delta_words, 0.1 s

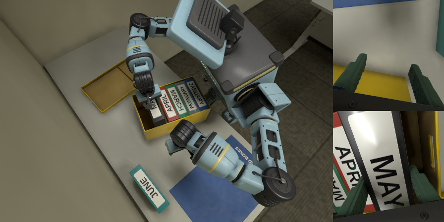R -62 819 465, 10 99 4, -92 11 -37, 59. L 65 796 220, 0 100 0, -93 0 -36, 65. Base. Camera 1022, 1 89 46, 100 -1 0

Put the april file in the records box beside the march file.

R right 3 down 35 away 1 tipaway 0 close 14 L right 0 B500500500
